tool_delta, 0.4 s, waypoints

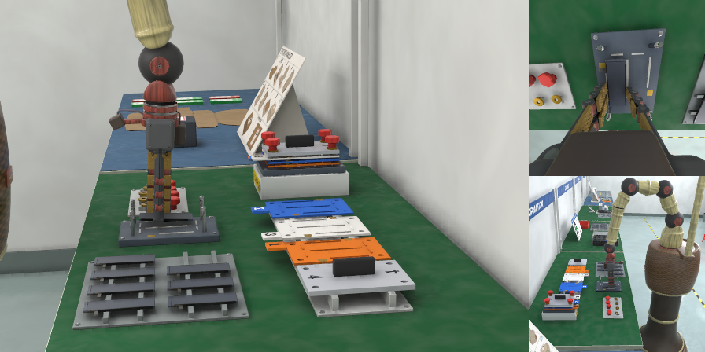R -212 428 1629, -7 100 4, 11 5 -99, 37. Base. Camera 1277, -1 22 97, 100 2 0

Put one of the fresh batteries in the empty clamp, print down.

R504501509500500499492 B500500500
